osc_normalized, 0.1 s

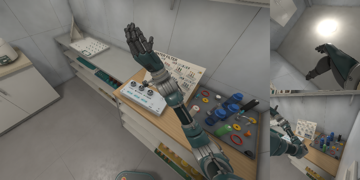R 531 14 571, 75 17 64, -54 71 45, 96, tips 15 -12 123, 21 106 124, 4 106 125, -13 107 122, -28 104 102. Base. Head 5 49. Camera 131 3 734, 65 5 -76, 8 -100 0

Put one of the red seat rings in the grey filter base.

[0.089, -0.075, -0.199, 0.160, 0.340, 0.082, -1.00, 0.000, 0.000, 0.000, 0.000, 0.000, 0.000, 0.000, 0.000, 0.000, 0.000, 0.000, 0.000, 0.000, 0.000, 0.000, 0.000, 0.000, 0.000, 0.000, 0.000]
